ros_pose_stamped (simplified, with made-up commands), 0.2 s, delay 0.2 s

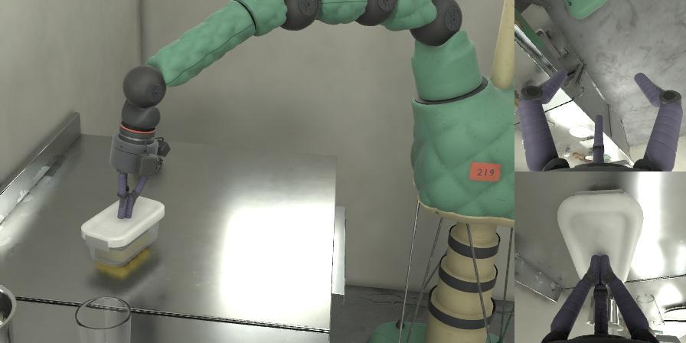R 501 -764 898, 12 -15 -98, -17 97 -17, 2. L 493 -47 1142, 0 0 -100, 0 100 0, 102. Camera 1678 -404 1557, -90 -9 -42, -12 99 4
right_pose: {position: {x: 0.5008, y: -0.7635, z: 0.8976}, orientation: {x: -0.091, y: 0.991, z: -0.081, w: 0.053}}
right_gripper: {position: 0.0020}
left_pose: {position: {x: 0.4926, y: -0.0470, z: 1.1422}, orientation: {x: 0.000, y: -1.000, z: -0.001, w: 0.001}}
left_gripper: {position: 0.1020}

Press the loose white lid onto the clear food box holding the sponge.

right_pose: {position: {x: 0.4937, y: -0.7544, z: 0.8617}, orientation: {x: -0.092, y: 0.991, z: -0.080, w: 0.053}}
right_gripper: {position: 0.0000}
left_pose: {position: {x: 0.4925, y: -0.0463, z: 1.1422}, orientation: {x: 0.000, y: -1.000, z: 0.000, w: 0.001}}
